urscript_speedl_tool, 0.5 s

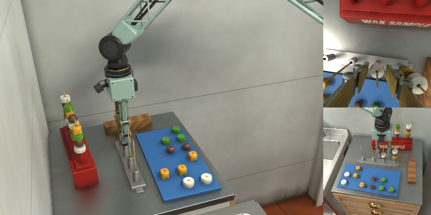R -160 686 1102, 0 100 0, -31 0 95, 47. Camera 1689, -1 47 88, 100 3 0

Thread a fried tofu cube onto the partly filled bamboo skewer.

speedl(in_tool([-0.044, -0.004, 0.000, 0.00, 0.00, 0.00]), a=5)
rq_move(186)
